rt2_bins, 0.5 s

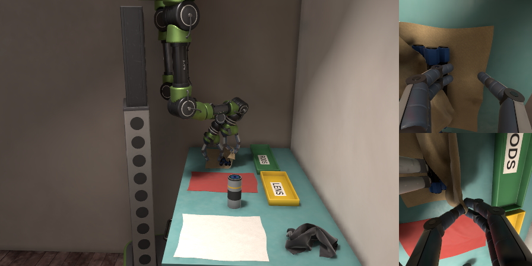R 370 -70 900, 22 -5 -97, 94 -25 22, 0, tips 0 -7 146, 12 5 147, -12 4 148. L 283 22 828, 8 -2 -100, -95 30 -8, 44, tips 0 31 146, 12 -30 146, -12 -30 146. Base. Camera -136 -1674 1491, 19 94 -28, 98 -20 -1

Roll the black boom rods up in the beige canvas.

0 144 119 128 126 130 130 255 128 128 128 128 128 128 128 128 128 129 131 128 128 128 128 165 128 128 128 128 128 128 128 128 128 128 128 128
